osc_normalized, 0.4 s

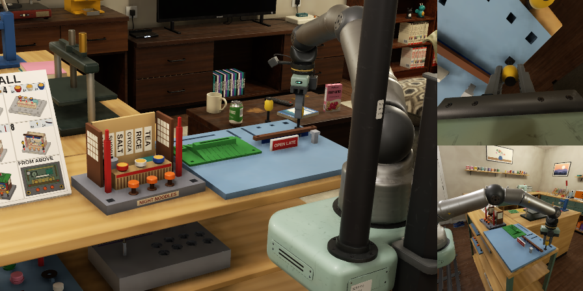R 676 -292 67, 0 0 -100, 71 -70 0, 25. Base. Camera -898 950 701, 80 -49 -35, -51 -86 4

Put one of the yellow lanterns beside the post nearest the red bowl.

[-0.035, 0.039, 0.178, 0.006, -0.003, 0.007, 1.00, 0.000, 0.000, 0.000]
